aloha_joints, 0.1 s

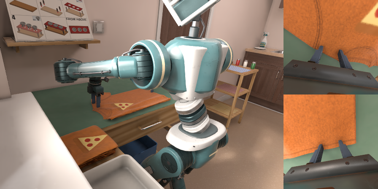R joints 76 39 -92 87 80 -78 -45, 503 -203 15, 0 0 -100, 100 6 0, 50. L joints 76 47 -94 95 79 -77 -38, 474 234 14, 0 1 -100, -100 -4 0, 50. Torso joints 354. Base. Camera -465 638 516, 72 -57 -39, -60 -80 7
[1.325, 0.817, -1.634, 1.656, 1.370, -1.350, -0.661, 0.45, 1.327, 0.687, -1.614, 1.512, 1.394, -1.361, -0.781, 0.46, 0.354, 0.000, 0.000, 0.000]

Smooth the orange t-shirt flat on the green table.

[1.319, 0.814, -1.636, 1.650, 1.367, -1.345, -0.662, 0.45, 1.322, 0.684, -1.616, 1.505, 1.393, -1.356, -0.785, 0.46, 0.354, 0.000, 0.000, 0.000]
